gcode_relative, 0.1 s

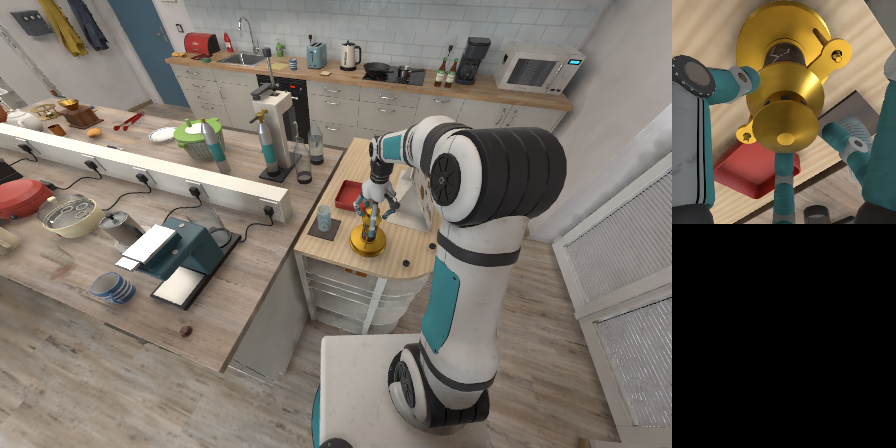R 577 35 187, -1 0 -100, 50 87 -1, 69, tips 0 -42 147, 111 -37 131, 25 34 147, -25 34 147, -112 -36 129. Base. Camera 20 185 777, 65 -2 -76, -2 -100 0

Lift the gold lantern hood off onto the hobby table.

G91 G1 X0.0 Y0.0 Z0.0 A0.0 B0.0 C0.0 S66.4
M100 (thumb) 0.0 2.1 0.0
M100 (middle) -1.6 -1.7 0.0
M100 (ring) 1.1 -2.0 0.1
